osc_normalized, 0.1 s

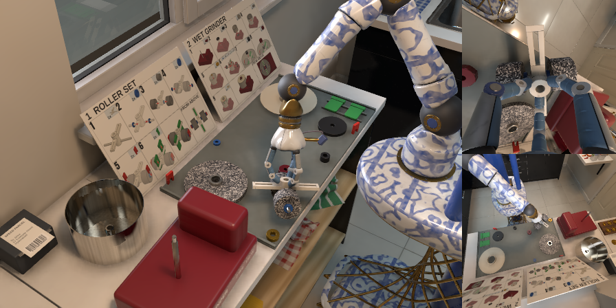R 362 268 971, -20 36 -91, 4 93 35, 27, tips 0 -20 144, 21 11 146, -18 12 145. Base. Camera -33 1182 1961, 39 -63 -67, -84 -54 1

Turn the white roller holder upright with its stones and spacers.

[-0.003, 0.011, 0.016, -0.109, -0.062, 0.000, 0.82, 0.000, 0.000, 0.000, 0.000, 0.000, 0.000, 0.000, 0.000, 0.000, 0.000, 0.000, 0.000]
